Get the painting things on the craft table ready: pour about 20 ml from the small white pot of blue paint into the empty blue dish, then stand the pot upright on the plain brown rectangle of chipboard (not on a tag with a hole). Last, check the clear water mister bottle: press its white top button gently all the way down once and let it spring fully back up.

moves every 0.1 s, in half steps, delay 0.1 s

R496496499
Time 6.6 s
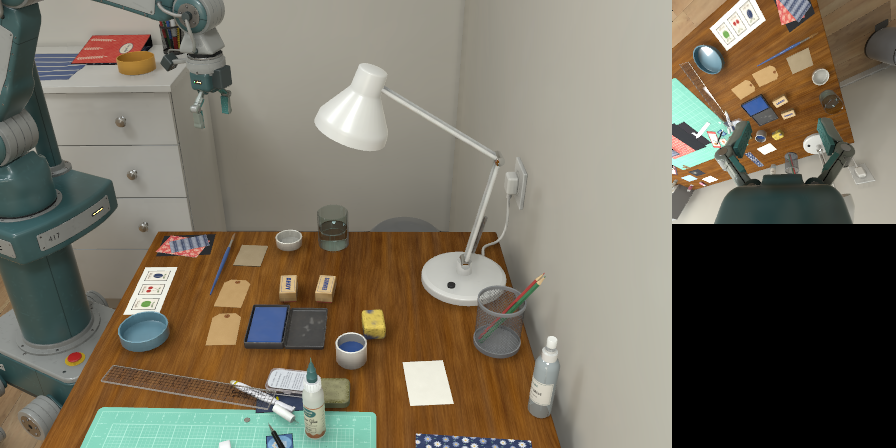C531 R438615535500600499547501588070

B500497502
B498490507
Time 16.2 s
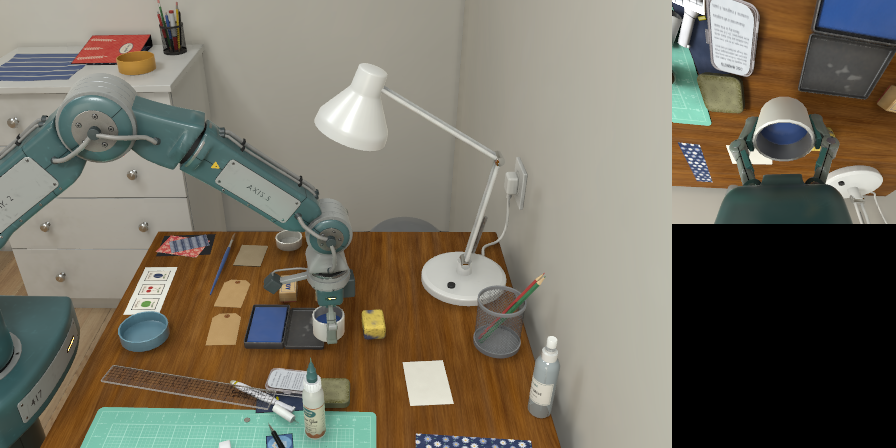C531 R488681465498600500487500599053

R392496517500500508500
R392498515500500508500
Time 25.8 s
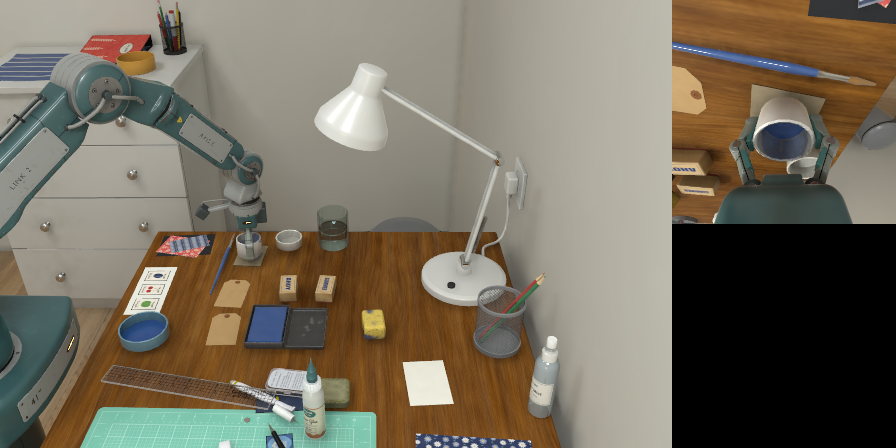C531 R447695547499600500486500599053

R499502496
hold
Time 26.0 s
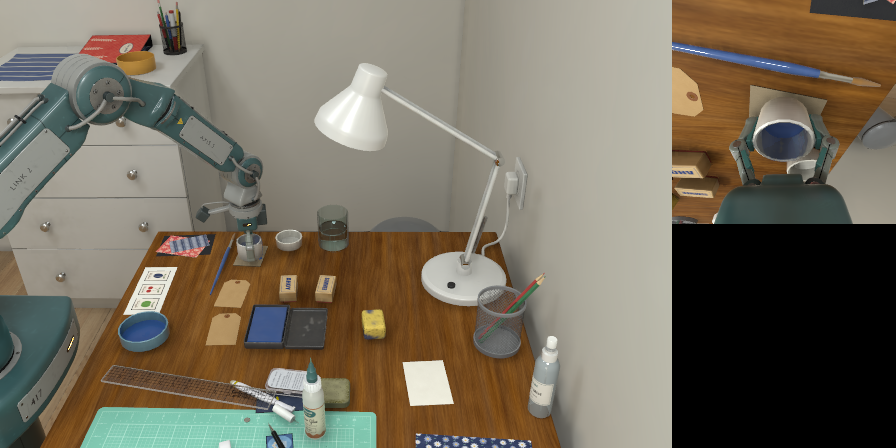C531 R447695547500600500486500599053

hold
hold
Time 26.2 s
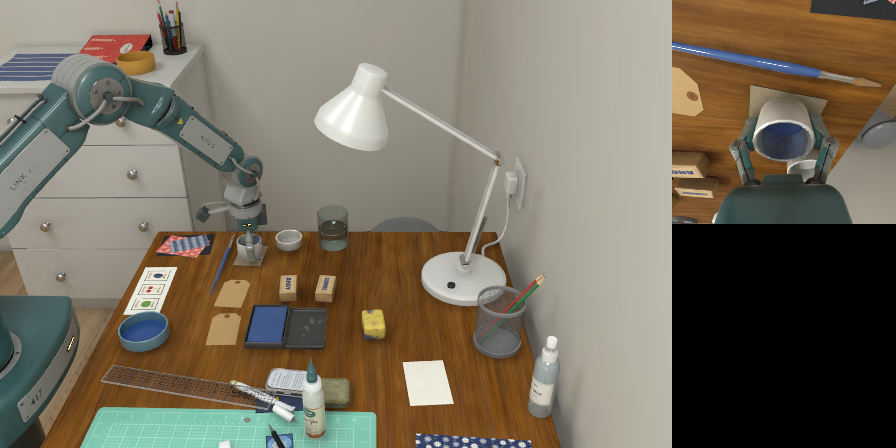C531 R447695547500600500486500599053

hold
hold
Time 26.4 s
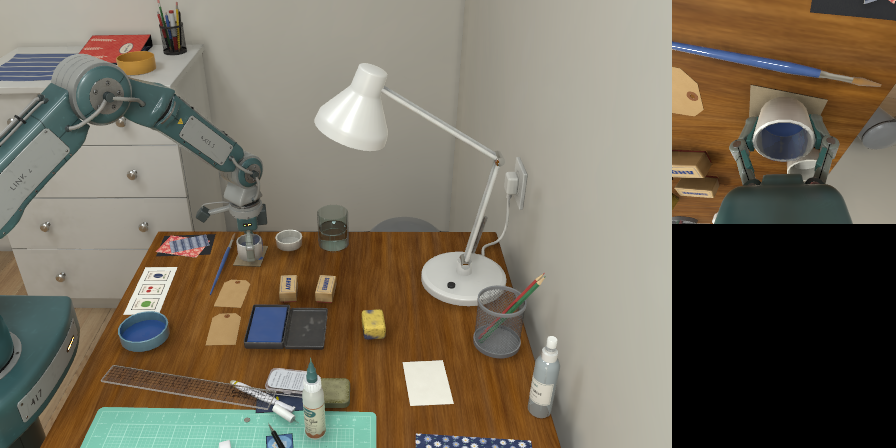C531 R447695547500600500486500599053

hold
hold
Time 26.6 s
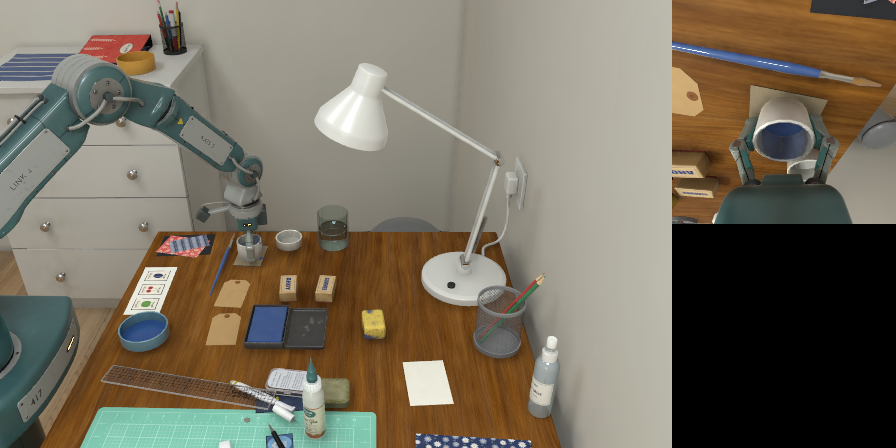C531 R447695547500600500486500599053

hold
hold
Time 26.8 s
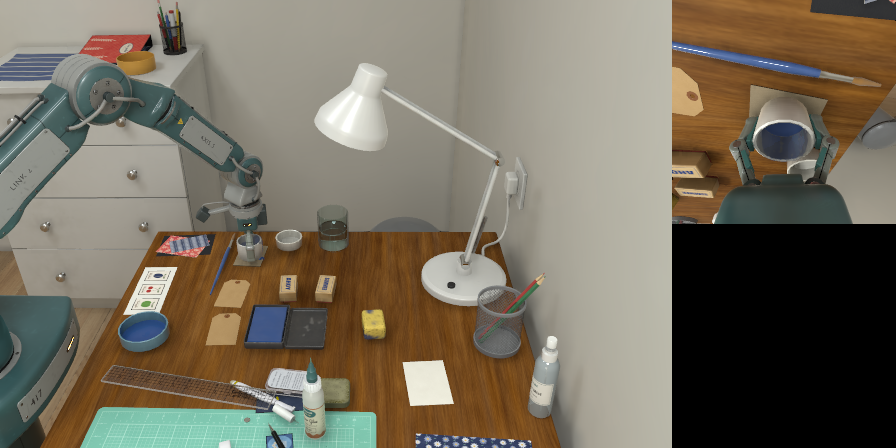C531 R447695547500600500486500599053

R498496498
hold
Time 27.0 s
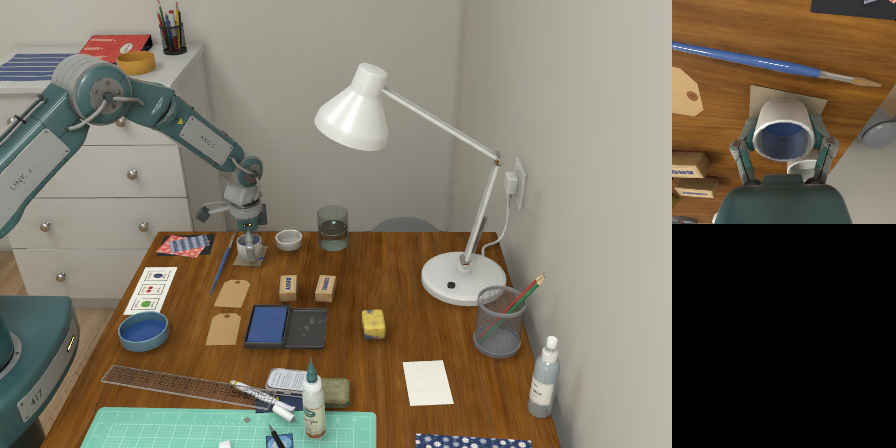C531 R447695547500600500486500599053

hold
hold
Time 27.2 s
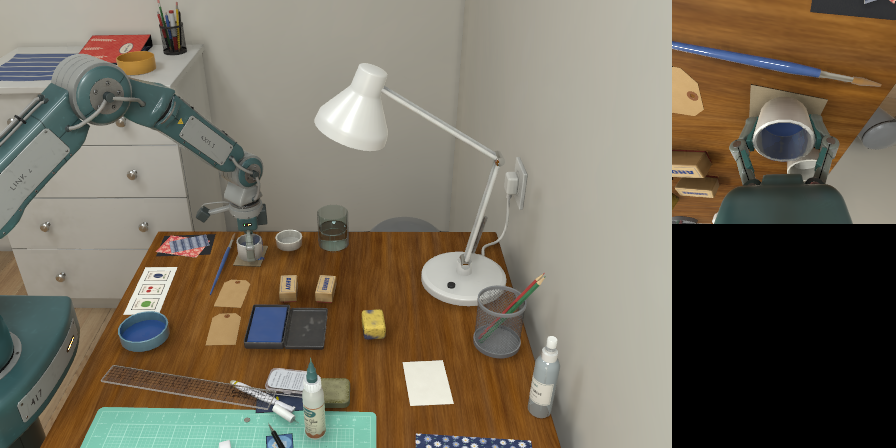C531 R447695547500600500486500599053

R498496500500500500517
hold
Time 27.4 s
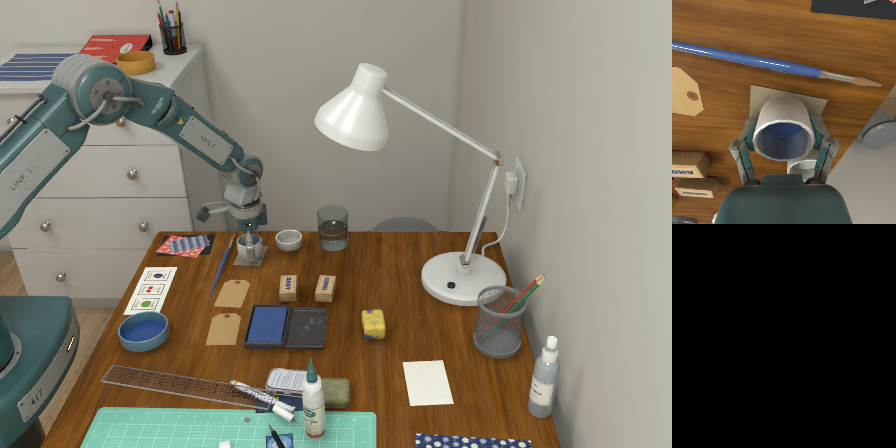C531 R447695547500600500486500599056

hold
hold
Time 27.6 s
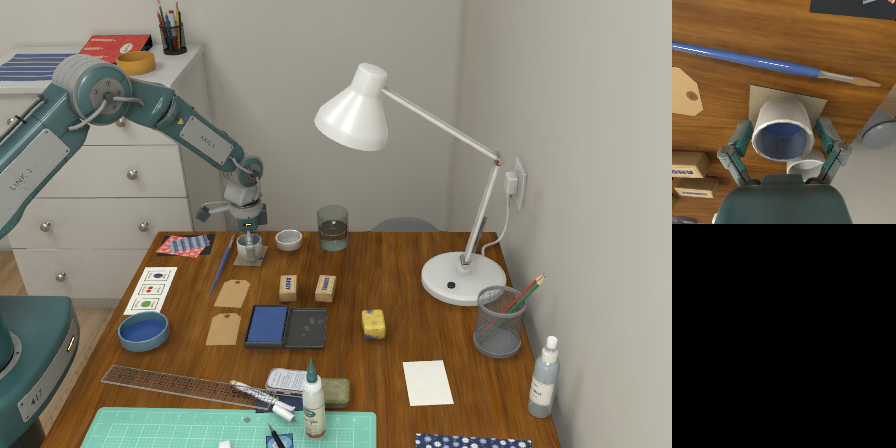C531 R447695547500600500486500599070

R498494498
R498476498
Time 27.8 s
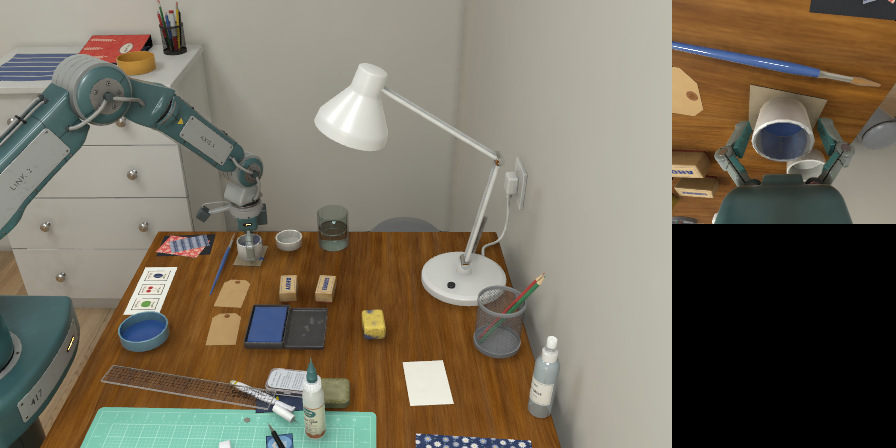C531 R447695547500600500486500599070

R498454498
R500424492
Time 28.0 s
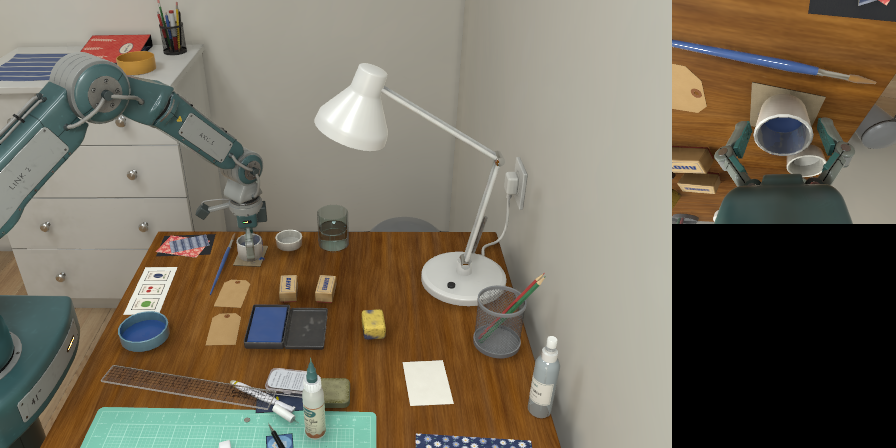C531 R447693547500600500486500599070

R506404483500502498489
R520412455500502492500
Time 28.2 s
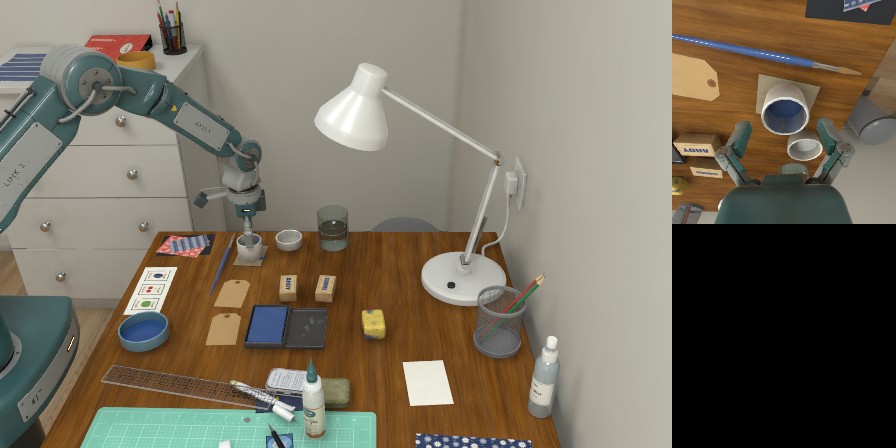C531 R447684546500600500486500599070

R533436427501502486477
R543458409500502482500
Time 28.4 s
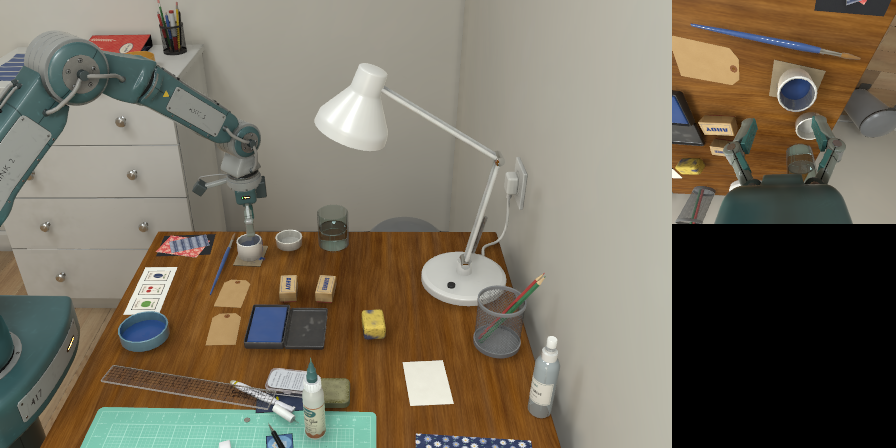C531 R450675540504600500487501599056

R546472404500504482486
R550478403500504482500
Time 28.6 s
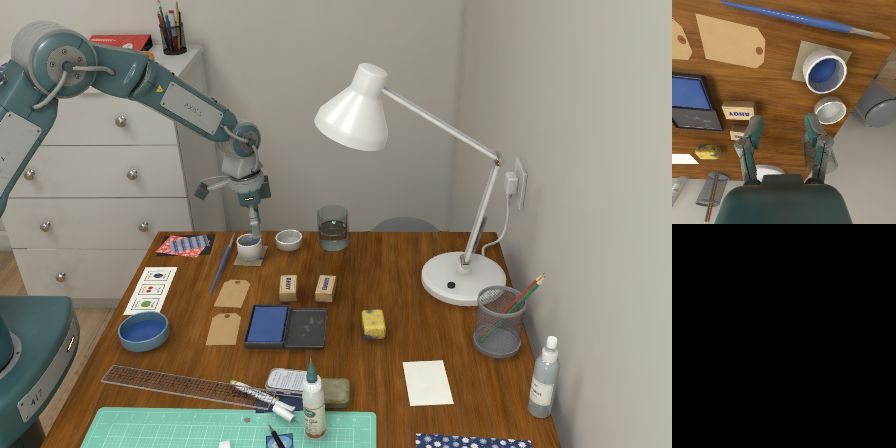C531 R455672530511599500488501599044

R552478403500504480488
R558478406500504480500
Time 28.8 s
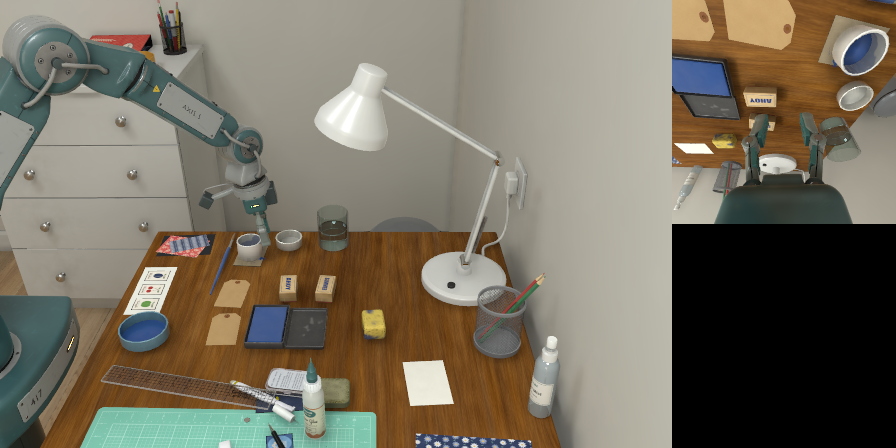C531 R461670520518598500490501599034

R561478409500504480493
R567480412500504480500
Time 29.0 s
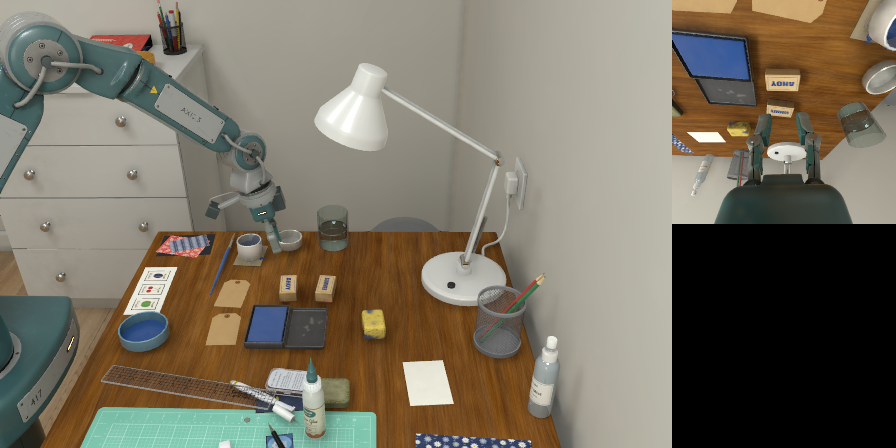C531 R467668510525597501491502600026

R572478416500504480495
R575478418500504480500
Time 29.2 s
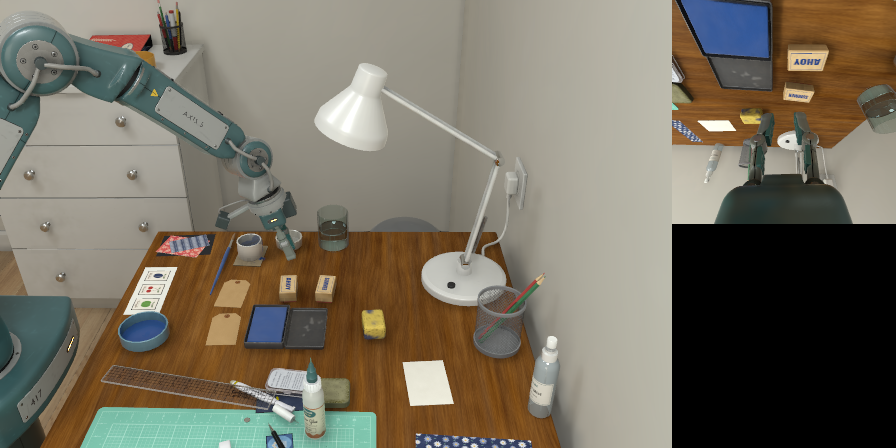C531 R477665498534594500493502600017

R577478423501504478497
R580478426501504478500
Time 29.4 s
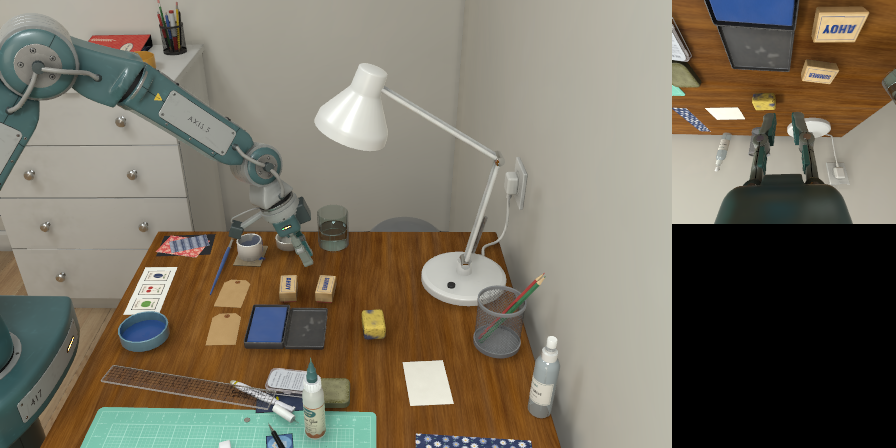C531 R485663490541591500495502600014

R582478426500504480500
R584478426498502479500
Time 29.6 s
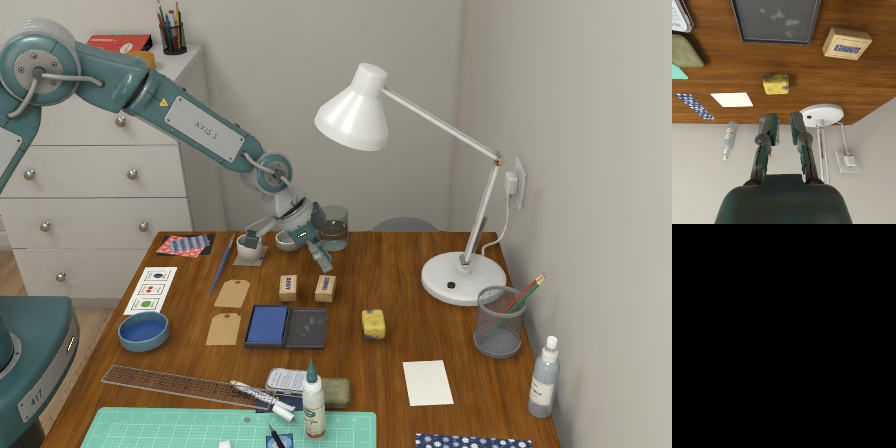C531 R492662484546589500496502600014

R585478429501502478495
R587478431501504478500
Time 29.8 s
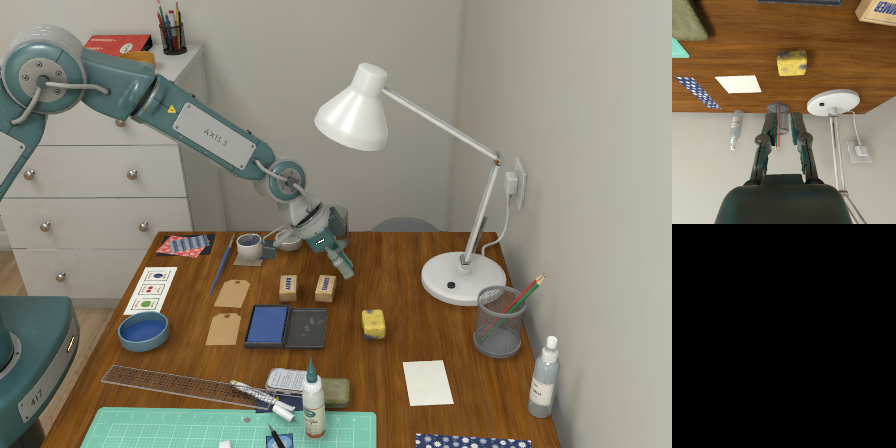C531 R501660476552585500497503600013

R585478431500504480500
R585478431500504480500
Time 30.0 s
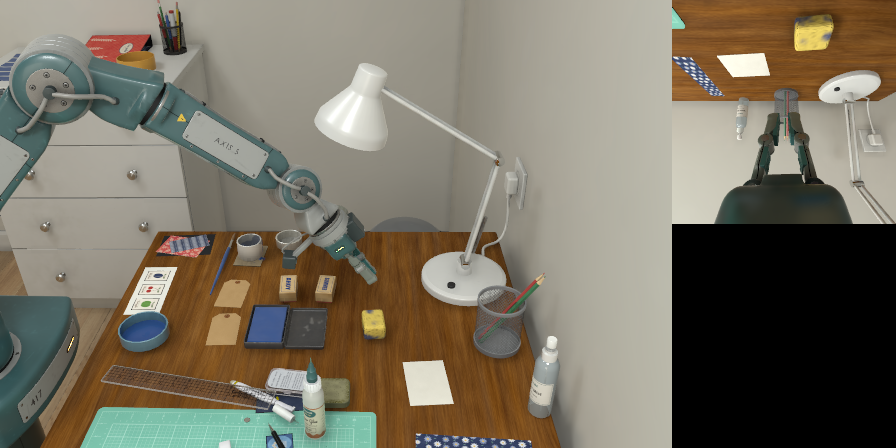C531 R510658469559581499498502600009

R585478429500504480500
R585476431501504478500
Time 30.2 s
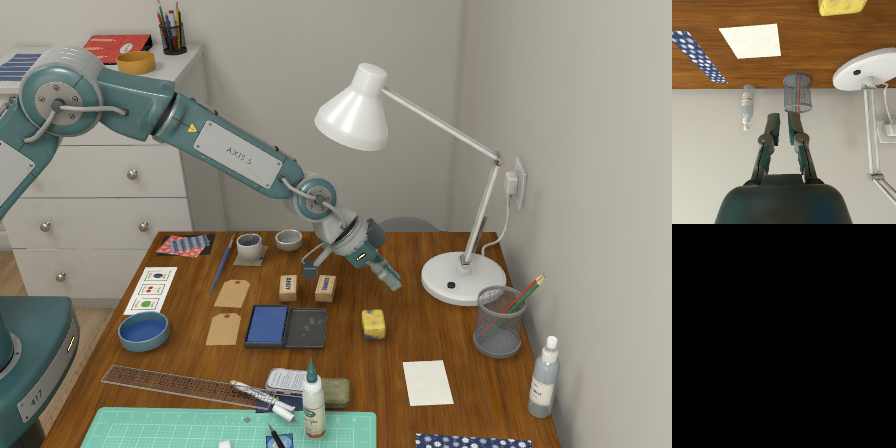C531 R520656462564577498500502600009

R585476431501504478503
R585476431500504480503
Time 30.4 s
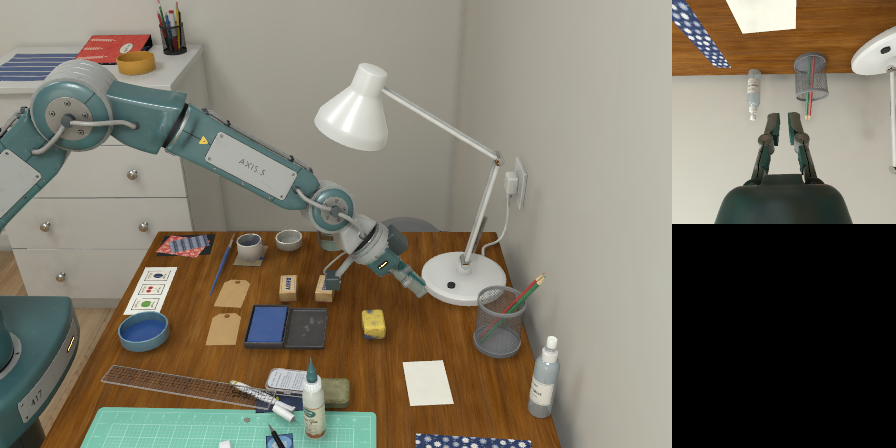C531 R529654454570571498501502600009

R587478429500504480491
R589480432501504478500
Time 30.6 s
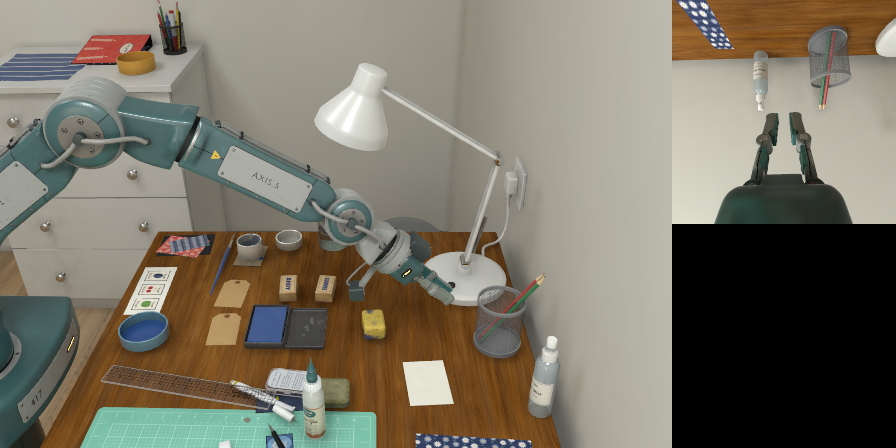C531 R538652447575566497503502600012

R588484436501504476500
R594492445502502474500
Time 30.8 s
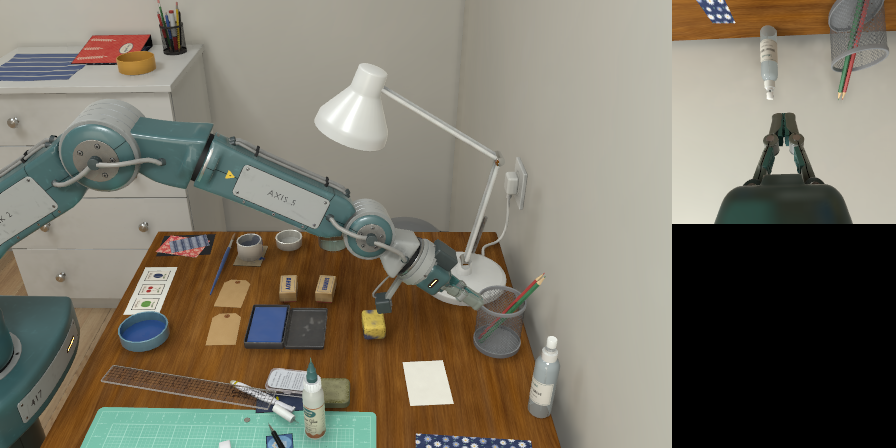C531 R548650439580560496505501600000

R595504458500502471500
R579514477500500473500
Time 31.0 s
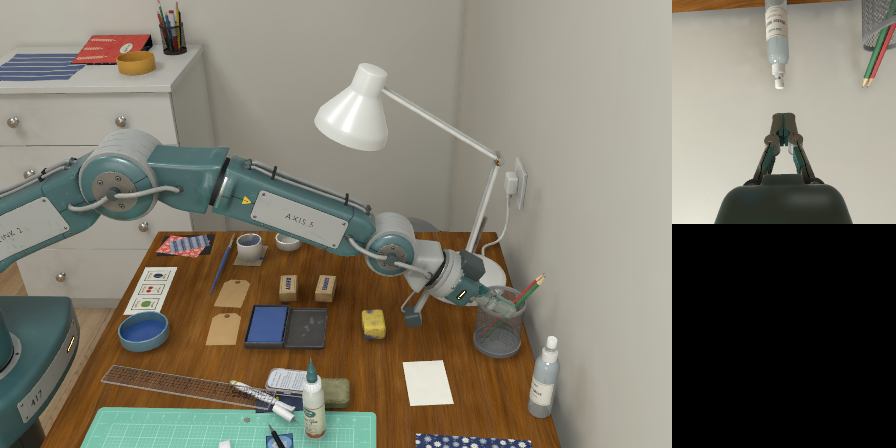C531 R558650434585552495505500600000

R556514490498500479500
R529506498499500487500
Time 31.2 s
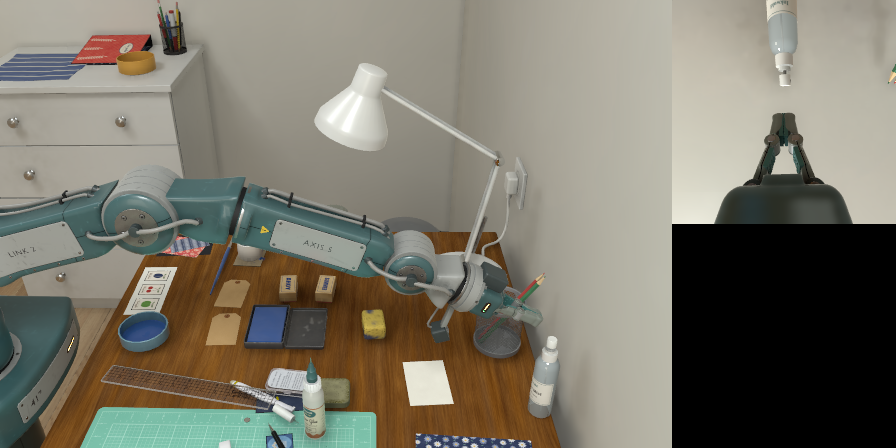C531 R566652432589545495505500600000

R508500502501500494500
hold
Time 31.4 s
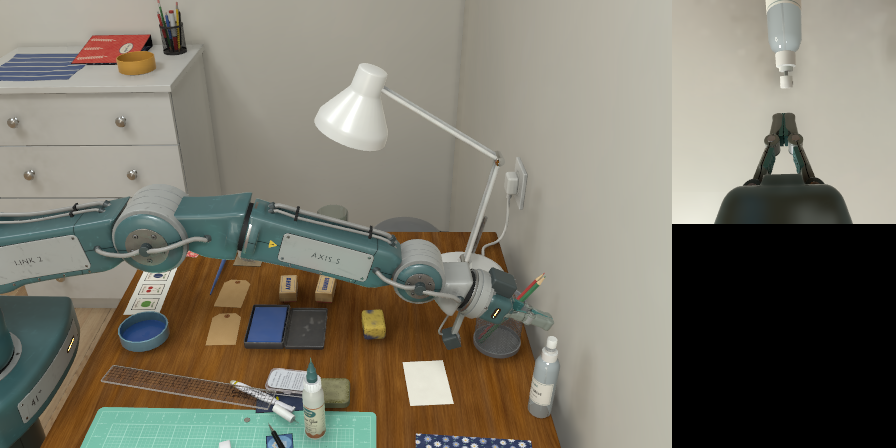C531 R569652431591542495506501600000

hold
R500500502
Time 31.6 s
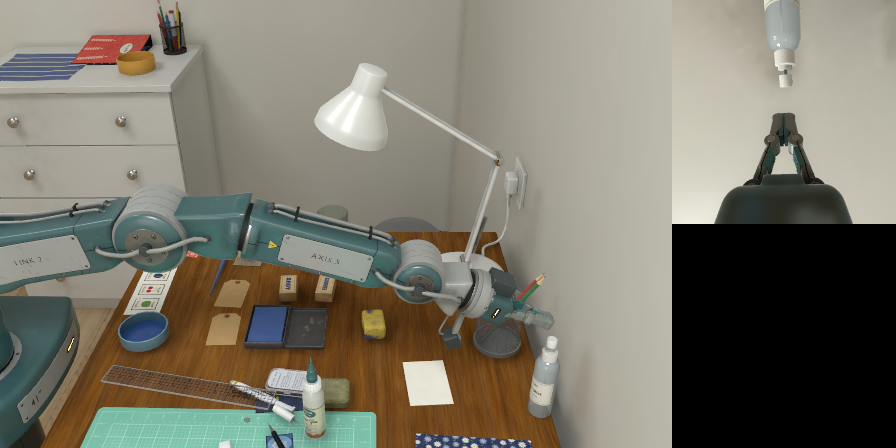C531 R569652431591541495506500600000

R507506504499500496500
R515514505499498494500
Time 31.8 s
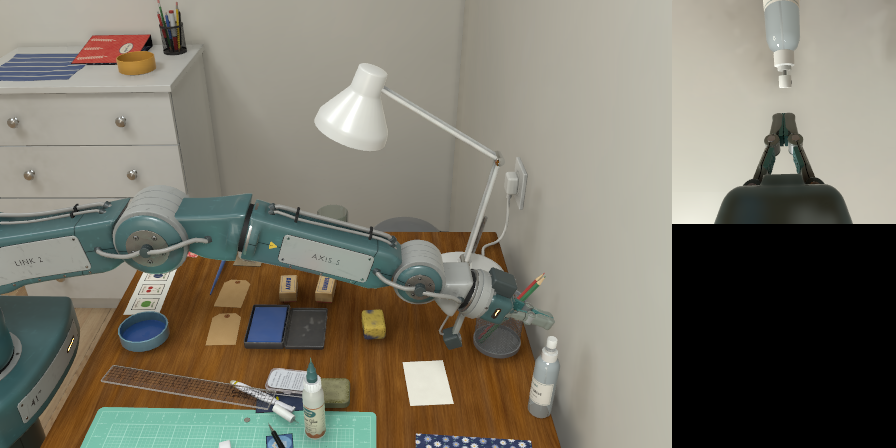C531 R569653432591541495506500600000

R512524503501498494500
R502532500
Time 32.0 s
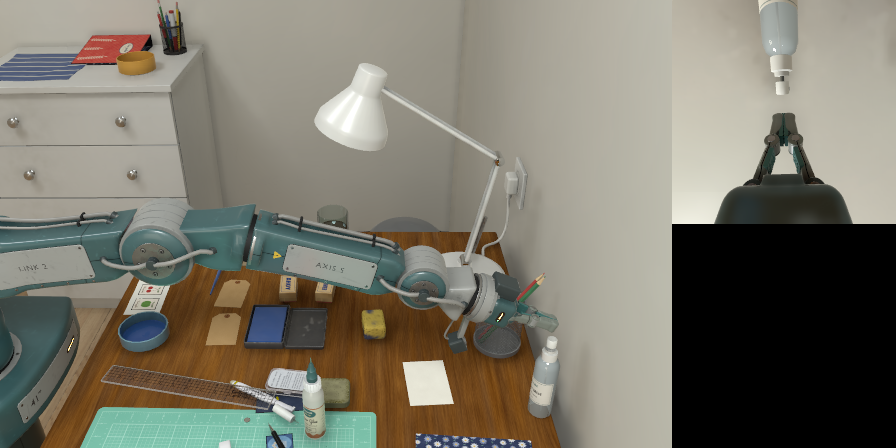C531 R571655432592539496505500600000

R498532500
R496532499
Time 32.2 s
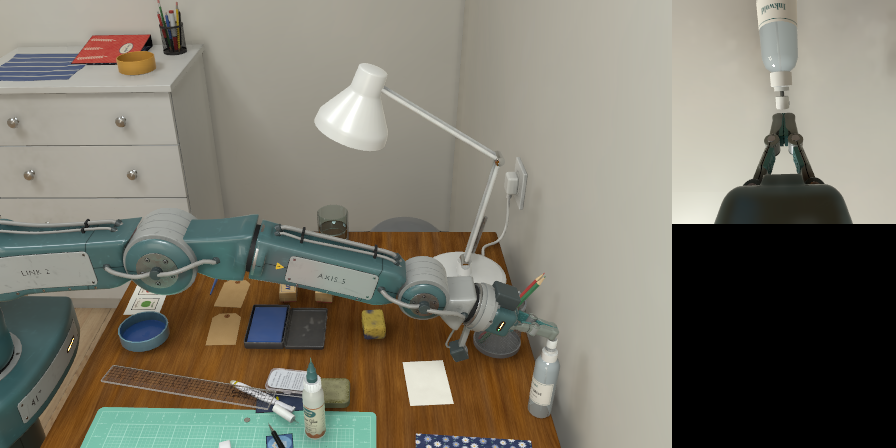C531 R572659432592538496505500600000

R496530499
R494534499499500504500
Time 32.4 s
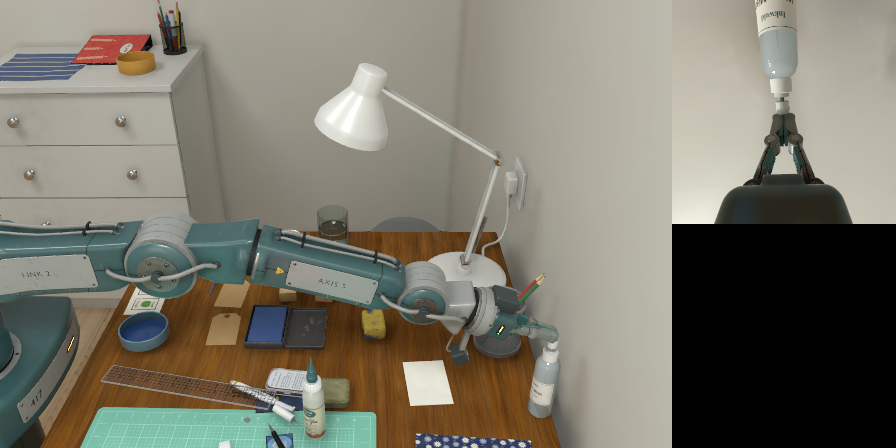C531 R572660432593536496505500600000

R494536499
R494538499
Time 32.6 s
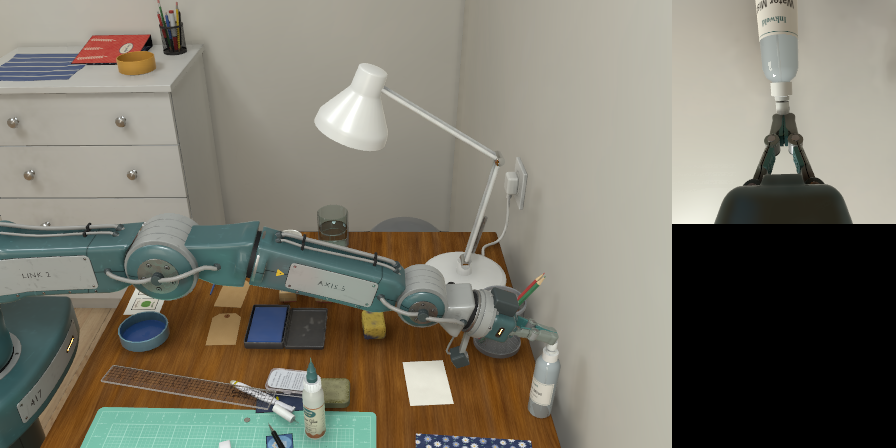C531 R572661432593535495505500600000

R494540499
R494542499
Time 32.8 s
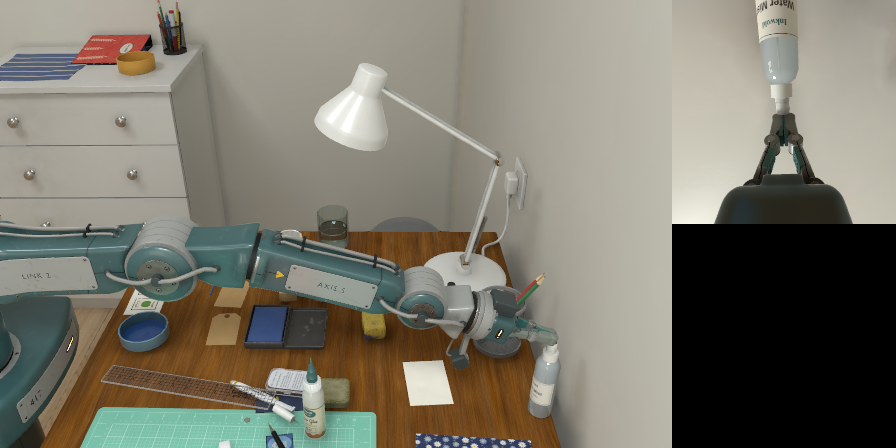C531 R572661432594534495505500600000

R494544499
R494548499
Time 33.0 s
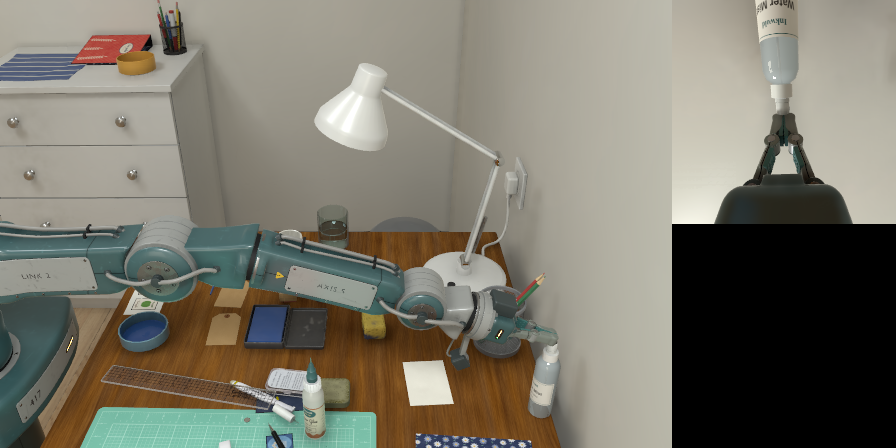C531 R572661432594534495505500600000

hold
R494550499
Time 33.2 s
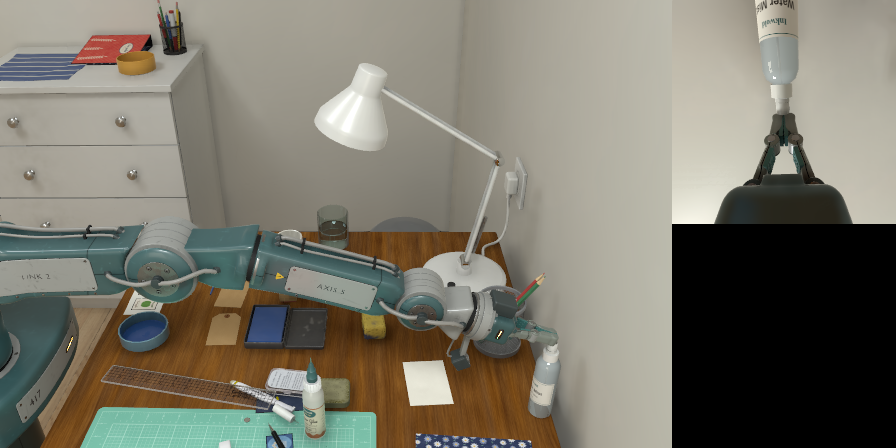C531 R572661432594533495505500600000

R492552498
hold
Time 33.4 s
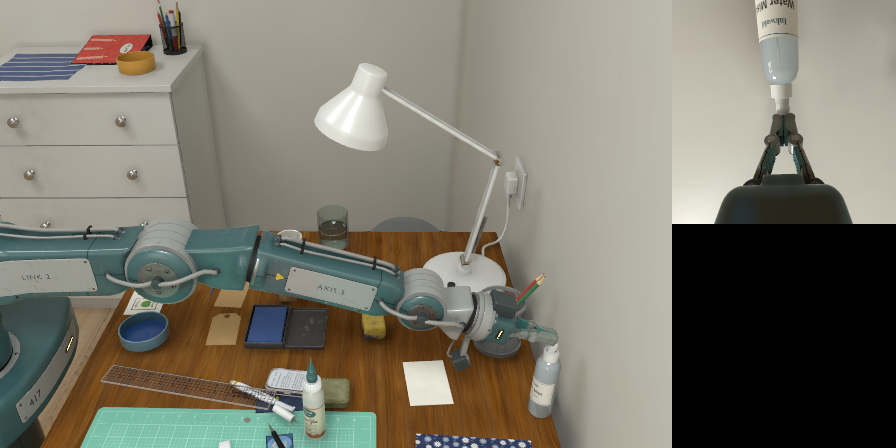C531 R572661432594533495505500600000

hold
R494552499
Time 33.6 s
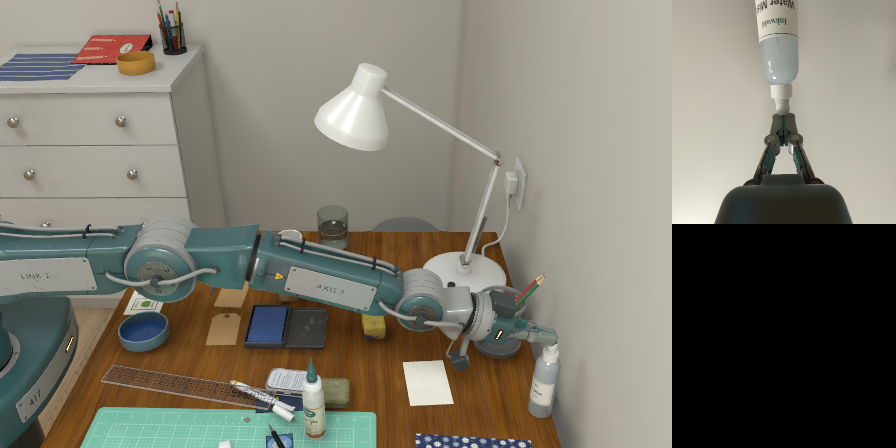C531 R572661432594533495505500600000

hold
hold
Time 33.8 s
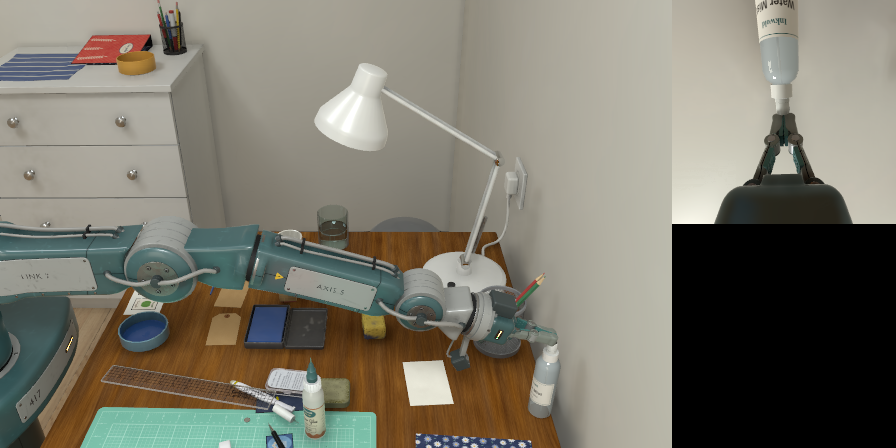C531 R572661432594533495505500600000

R494538499
R494526499
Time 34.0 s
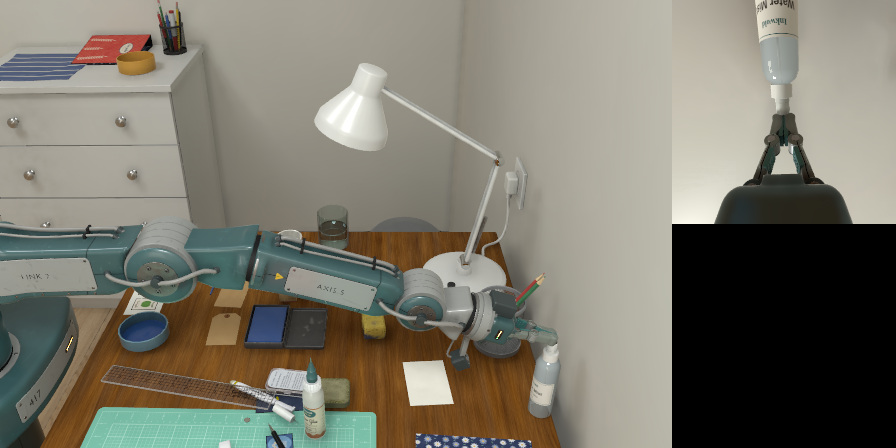C531 R572661432594533495505500600000

R494510499
R494494499500500508510
